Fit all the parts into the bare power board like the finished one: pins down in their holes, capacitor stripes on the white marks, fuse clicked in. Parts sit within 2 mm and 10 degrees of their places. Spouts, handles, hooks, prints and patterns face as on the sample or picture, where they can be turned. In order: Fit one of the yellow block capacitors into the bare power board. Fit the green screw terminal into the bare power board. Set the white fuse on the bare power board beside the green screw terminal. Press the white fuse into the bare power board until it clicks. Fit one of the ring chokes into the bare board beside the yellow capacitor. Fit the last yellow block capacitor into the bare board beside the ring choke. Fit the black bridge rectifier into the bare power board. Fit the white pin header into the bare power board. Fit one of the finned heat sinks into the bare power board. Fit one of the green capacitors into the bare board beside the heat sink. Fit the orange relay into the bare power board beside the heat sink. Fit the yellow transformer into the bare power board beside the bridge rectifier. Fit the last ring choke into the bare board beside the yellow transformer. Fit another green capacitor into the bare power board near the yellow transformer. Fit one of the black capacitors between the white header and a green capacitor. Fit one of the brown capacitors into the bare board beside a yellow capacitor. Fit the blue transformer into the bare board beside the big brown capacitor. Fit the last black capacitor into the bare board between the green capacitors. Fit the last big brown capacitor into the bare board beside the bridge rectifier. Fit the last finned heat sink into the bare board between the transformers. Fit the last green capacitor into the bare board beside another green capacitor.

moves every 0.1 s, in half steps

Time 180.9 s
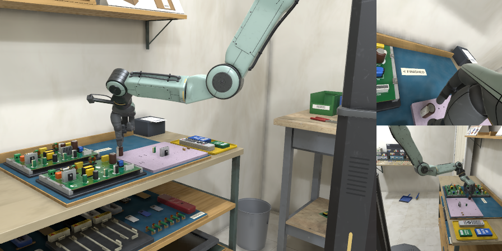C512 R439582572500600504495496600019t519530648i520583650m508552589r487549580e527522515

R492512517500498500500
R492522517
R495528510500498500500
R498524504
R500514500t500501500i500497500
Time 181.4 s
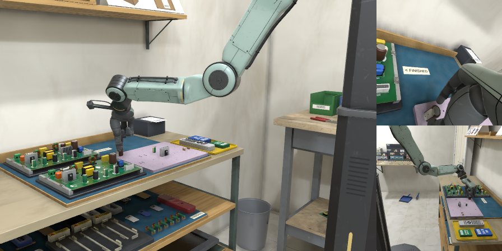C512 R437588575500600504494496600019t519530648i520583650m508552589r487549580e525520517

R500508500t500504500i500494500
Ri501494500
Rt500504500i501493500
Rt500504500i501494500
Rt500499500i500498499
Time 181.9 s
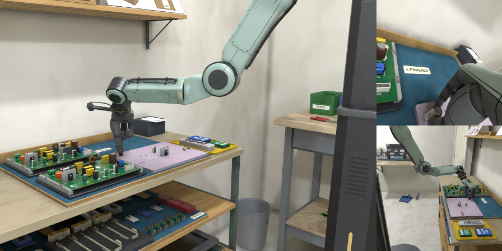C512 R437589575500600504494496600012t519533649i521576651m508552589r487549580e525520517

R502498498t501504499i501495498m500500499r500500499
R502488498t501508498i501492497m500500496r500500496
R500476498t501511497i501491497
R497458488m500500496r500500496
R494442473i501491498m500500496r500500497
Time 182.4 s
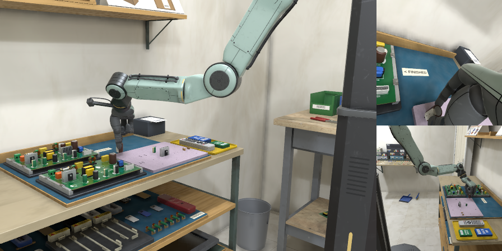C512 R437584574500600504494496600010t520534648i521574650m508553585r487549576e526521516

R488444451m500500496r500500497
R484456430m500500496r500500497
R483476418m500500496r500501497
R484492416
R484500414500502500500t500509498m500500497r500501497
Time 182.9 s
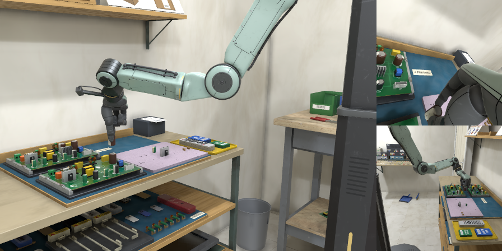C512 R434574555500600505494495600010t520535648i521574650m508553579r487550571e525521509

R482500416
R483504418m500501498r500501498
R485506424
R487506443m500501499r499502499
R493504465
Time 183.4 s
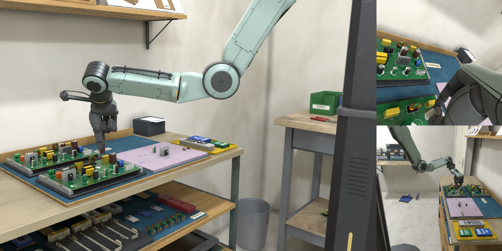C512 R429575535499600505495495600011t519534648i521574650m508554576r486551568e522520502

R497504484
R498500496498500500500
hold
hold
R500512502498496500500
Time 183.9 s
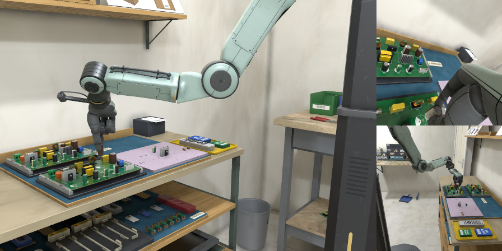C512 R429575533500600504495496600011t519534648i521574650m508554576r486552568e521520501

R502524504500492500500
R502532504500494500500
R500532502
R500528500
R502520500
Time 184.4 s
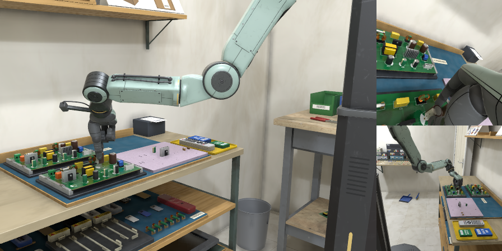C512 R429583533500600504491496600011t519534648i521574650m508554576r486552568e522520501

R500514500
R500512500
hold
hold
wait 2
R502500500t500504499i501495499
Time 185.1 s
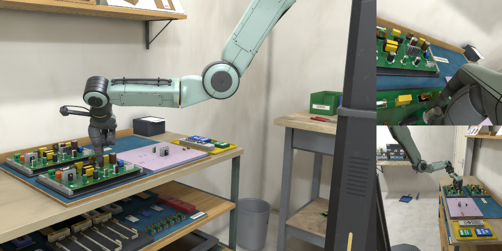C512 R429586533500600504491496600011t519534648i521574650m508554576r486552568e522520501

R502502500t501500500i500499500
Rt500499500i500501500
R500500500
R500498500t500499500i500501500
R500496500i500501500
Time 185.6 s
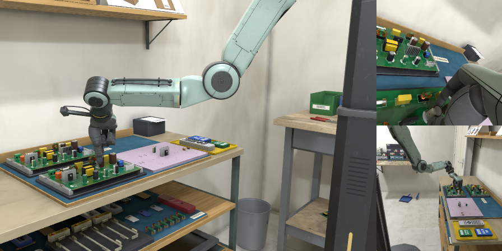C512 R429586533500600504491496600014t520533648i521576650m508554576r486552568e522520501

R500490500t499496500i499504500
R500484500t500497500
R500476500t500498500i499504499m500501504r500498505
R502470502t500501500m500498508r500499506
R511474509500506500500m500496507r500499506
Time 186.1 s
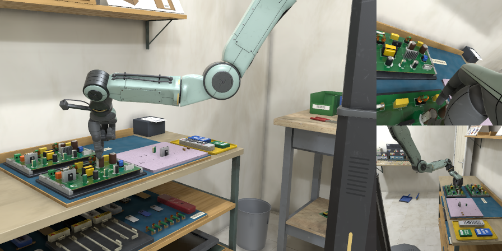C512 R429580533499600504491496600019t519530648i520581650m508554580r486551572e522520501

R526484520500512500500t500498500i500503500m500499507r501499506
R547492538500522500500t500494500i499506500m499501506r501498505
R565496554500532500500t500492500i499508500r500498504
R577500563500538498500r500499502
R578500565500540498500m500500501
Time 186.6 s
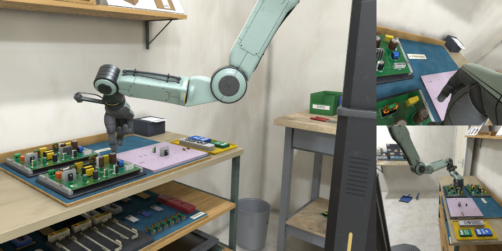C512 R443578545500600504515496599029t519523648i519590650m508553589r486548579e529523505

R580502568500540500500
R578502565500540500500
R580506566500540498500
R580510568500538498500
R578516565500538498500
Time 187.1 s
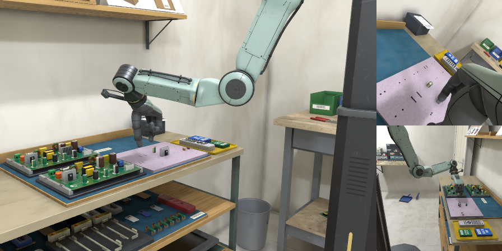C512 R465579563501600502550497587030t519522648i519591650m508553589r487548579e536526511

R571518559500536498500
R552516545500526498500
R534510527500516498500
R515504511502508500500
R504502502
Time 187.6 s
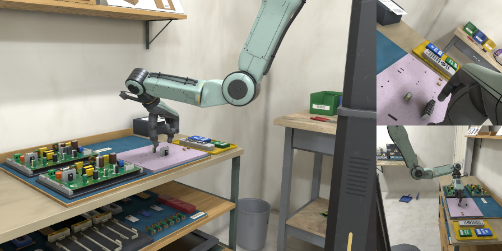C512 R478583573502600502567498574030t519522648i519591650m508553589r487548579e539527514

hold
hold
R503506510
R508512519
R508522517
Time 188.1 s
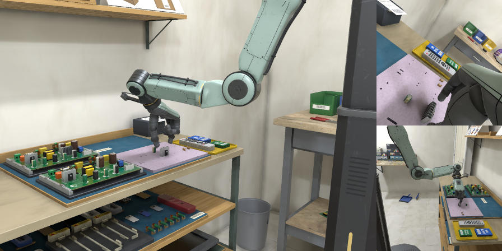C512 R479584575502600502567497574030t519522648i519591650m508553589r487548579e539527515

R505528509
R502524504
R500516500t500502500i500499500
R500508500t500505500i500496500
R500504500
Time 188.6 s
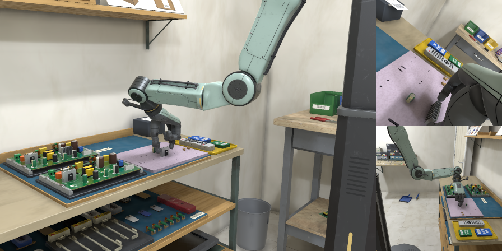C512 R479589576502600502567497574028t519524648i519589650m508553589r487548579e540527515

Ri500496500
Rt500503500i500496500
R500498500i500496500
R500496500t500503500i500496500
R500488500t500499500i500499500
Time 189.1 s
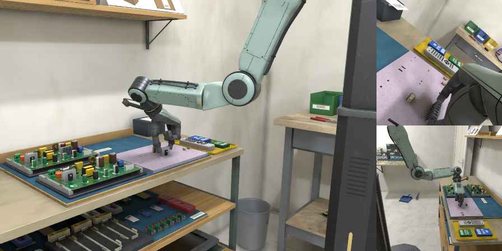C512 R479589576502600502567497574022t519528648i520585650m508552589r487548579e540527515

R500476498t500503499i500496499m500500499r500500499
R497458494500492498500t501507499i501492499m500500496r500500497
R491446489500480500500t501510498i501491498r500500496
R482448478500462500500m500500496
R475462468500446500500t500510498i501491498m500500496r500500497
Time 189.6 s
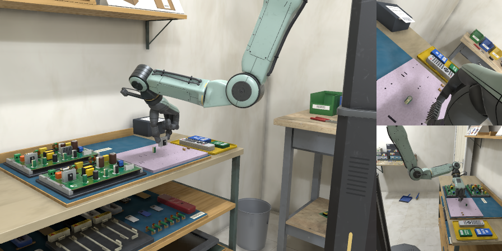C512 R477578574501600503555497584020t520529648i520583650m508553585r487548575e543528513

R471480461500438500500m500500496r500500497
R469494461500434500500m500500496r500500497
R469500461500434500500t501510499m500500496r500501497
R467500461500434500500
R467500461500434502500m500501497r500501497
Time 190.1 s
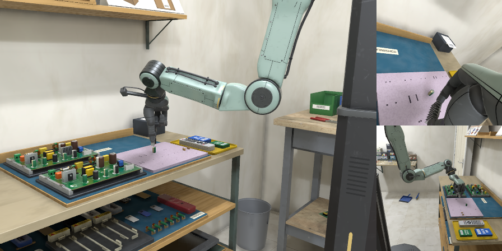C512 R469575563501600503496497600020t519529649i520583650m508553578r487549571e555531507

R469500461500434502500
R469502461498434502500
R469502463498434502500m500501499r500502498
R469500463500434502500
R469500461500434502500
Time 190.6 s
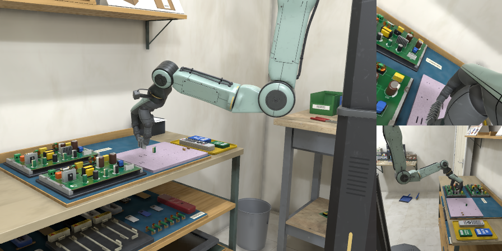C512 R461575554499600503443497582020t519529649i520583650m508554576r487551568e564533504

R467500461498436502500
R467500463498434502500
R467500463498434502500
R467500463498434502500
R467500463498434502500
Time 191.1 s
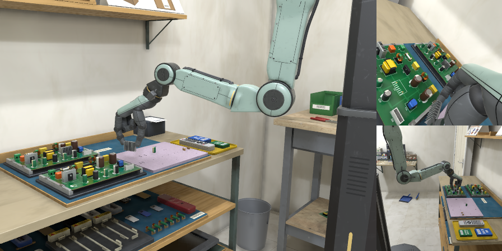C512 R451575542498600502404497527021t519529649i520583650m508554576r487552567e562532505

R469502463498434500500
R467500461498434500500
R467500463496434500500
R467500463496434500500
R467500463498434500500
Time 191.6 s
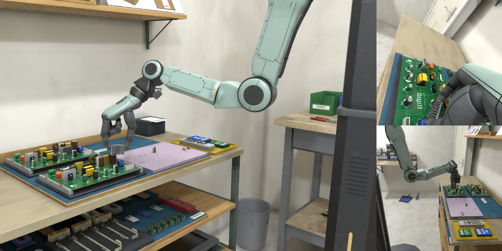C512 R443576531497600500406498466021t519529649i520583650m508554576r487552567e549530512

R469500463498436500500
R471498465498442500500
R478498474498456500500
R485498485498472500500
R495500491498486500500
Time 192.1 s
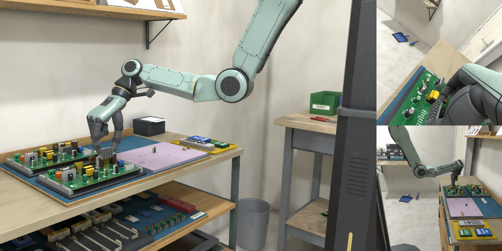C512 R436576523498600499432497427021t519529649i520583650m508554576r487552567e534524517

hold
hold
R500498500
R500500500
R500512500498502500500
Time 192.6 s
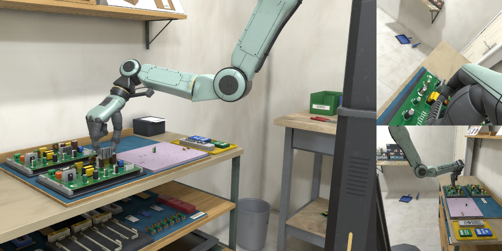C512 R436576523498600498433497426021t519529649i520583650m508554576r487552567e533524517

R502524502
R502532502500502500500
R500536500
R500530500
R500520500
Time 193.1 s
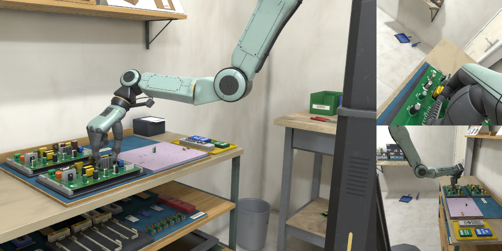C512 R436584523498600497432497427021t519529649i520583650m508554576r487552567e533524518

R500514500
R500512500
hold
hold
hold
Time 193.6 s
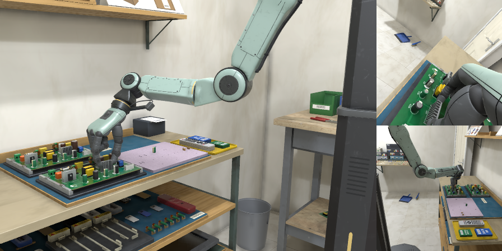C512 R436586523498600498432497427020t519529649i520583650m508554576r487552567e533524518

Rt502507498i501493499
R500502500t500503500i500498500
Rt500499500i500501500
hold
R500498500t500499500
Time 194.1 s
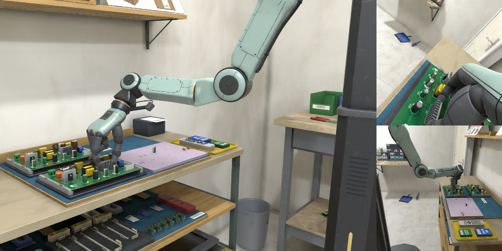C512 R436586523498600498432497427023t519528649i520585650m508554576r487552567e533524518

R500496500t500499500i500501500
R500492500t500497500i500503500
R502486500t500497500
R502476500t500497500m500499503r500499503
R502470502m500499507r500497507
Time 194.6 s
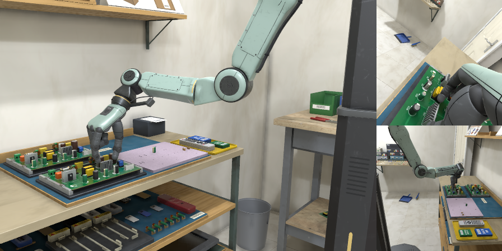C512 R436583523498600498432497427027t519525649i520588650m508554577r487551568e534524517

R507474513500506500500m500500507r500497508
R516484528500512500500t500503500i500499500m500499510r500498509
R529494551500524500500t500507500i500495500
R540498572498534500500t500510500i500492500
R548500585498540500500t500505500i501490500
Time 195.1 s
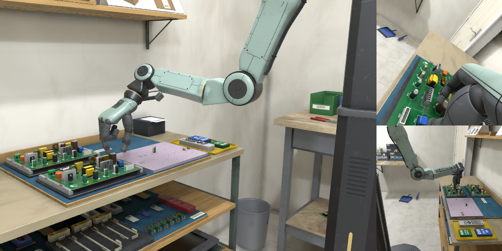C512 R443579536497600497418496443016t519532649i520582650m508552589r487548579e541527518

R552500589500542500500t500504500i500495500
R552502589502542500500t500500499
R550502589502542500500t500504499i500497499r500500499
R550502589500542500500t500501500i500499500r500501500
R550502589500540500500t500499500i500499500
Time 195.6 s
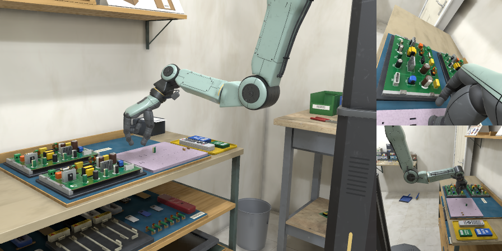C512 R456579558496600498403495475011t520535648i521577650m508552589r487548579e553530517

R550508591502542500500t500503499i500496499m500500499r500500499
R550516589502542500500t500500501i500499500m500500501r500500501
R548522585502540500500t500501500i500499500m500500501r500499500
R543524578502538500500t500504499i500496499m500500498r500500499
R533520559502528500500t500501500i500501500m500501500r500500501
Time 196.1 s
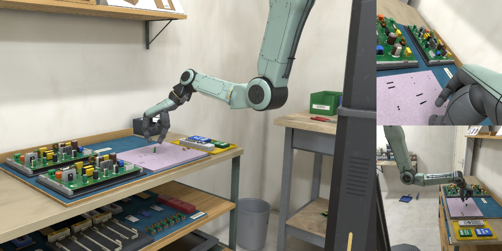C512 R469583582494600500401494513008t520537648i521575649m508552589r487548579e558531517

R521512538502518500500t500503500i500498500m500500499r500500499
R510506519t501506499i501495499m500500497r500500497
R502502504502502498500t500498501i500501501m500500501r500500501
Rr500500502
hold
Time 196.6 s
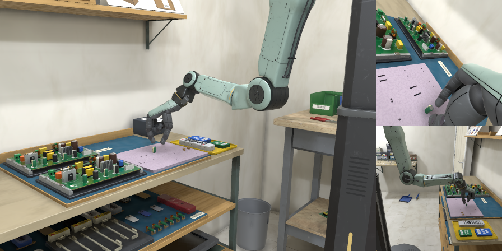C512 R472585587494600501402494521008t520537649i521576650m508552589r487548580e559531517

R498502500t500498500
R490506499
R480512496500498500500
R480520496
R488526499
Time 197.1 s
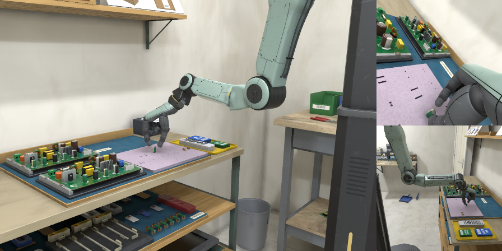C512 R469589587495600501402495520010t519536649i521576650m508553589r487548580e557531519

R496524500
R500516500t500502500i500497500
R500508500t500506500i500494500
Ri501494500
Rt500505500i501494500
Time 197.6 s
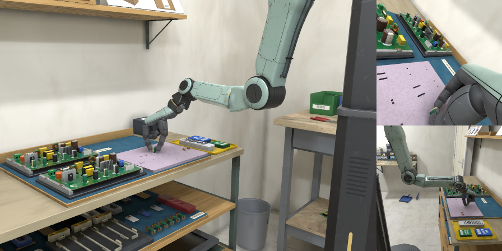C512 R468592587494600501402494521002t520540649i521571651m508553589r487548580e557530519

Rt500505500i501494500
Rt500503499i500496499
R502498498t501507498i501493497m500500497r500500497
R502490500t501510496i502490495m500499496r500500496
R498476498i502490496m500500496
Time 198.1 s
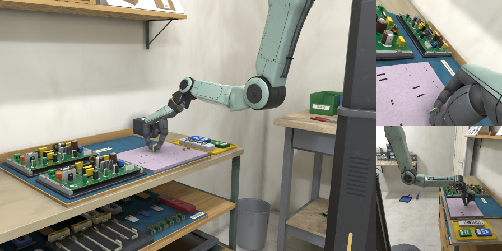C512 R468590587494600501402494521000t519541648i522569650m508552586r487548577e557531519

R493456487t501511497i501489497m500500496r500500497
R484442472i501490497m500500496r500500497
R473442447m500500496r500500497
R463452424m500500496r500501497
R456470414m500500496r500501497
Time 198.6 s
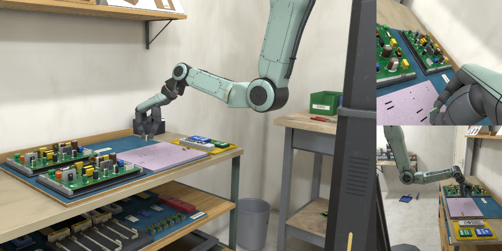C512 R462576573495600501402494521000t519542649i522568650m508553580r487549572e558531514

R452486409
R452496409t502511497m500501497r500501497
R454502409
R454500411
R454500411r500502499
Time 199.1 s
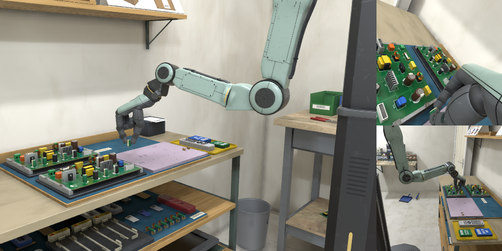C512 R449576548495600502402495521000t519542649i522569650m508554576r487550568e559532508

R454500409
R454500409
R454498409
R454500409
R454500409
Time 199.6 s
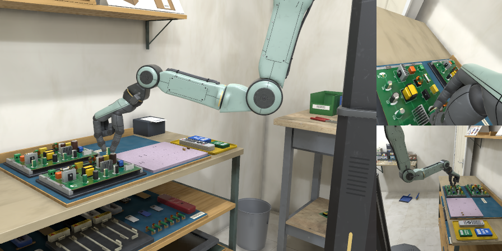C512 R436576523495600502402495521000t519542649i522569650m508554576r487552568e554531505

R452500409
R452504409
R454510409
R456514414
R459516420
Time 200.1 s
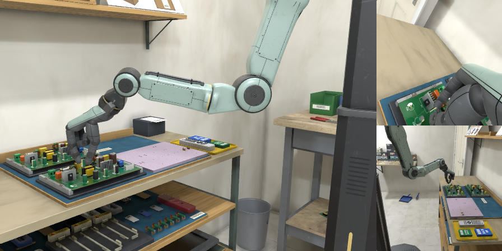C512 R423578499495600502402495521000t519542649i522569650m508554576r487552568e544529501

R471514441
R481510462
R492504483
hold
hold
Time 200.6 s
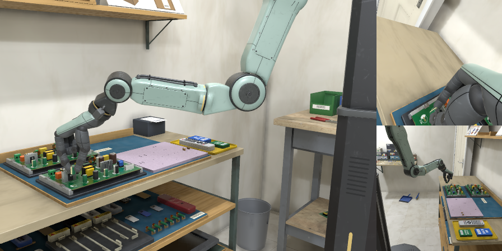C512 R420580491495600501402494521000t519542649i522569650m508554576r487552568e539527498

R500500500500502500500
R500500500
R500504500500502500500
R502512500500506500500
R502520500500506500500
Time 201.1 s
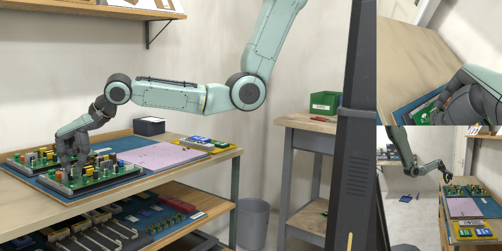C512 R420581491495600501403495523000t519542649i522569650m508554576r487552568e539527498

R500526500
R500526502
R500520500
R500516500
R500512500
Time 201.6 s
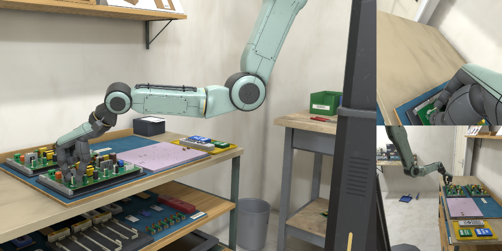C512 R420588492495600502403495524000t519542649i522569650m508554576r487552568e539527498

R500508500
R500504500
hold
hold
Rt502508498i501493498
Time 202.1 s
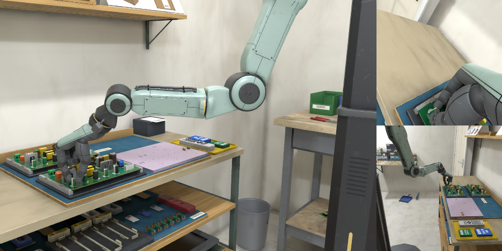C512 R420589492495600502403494524000t519542649i522569650m508554576r487552568e538527498

R500502500t501503499i501498499
Rt500499500i500501500
R500500500
Rt500499500
R500496500t500499500i500501500
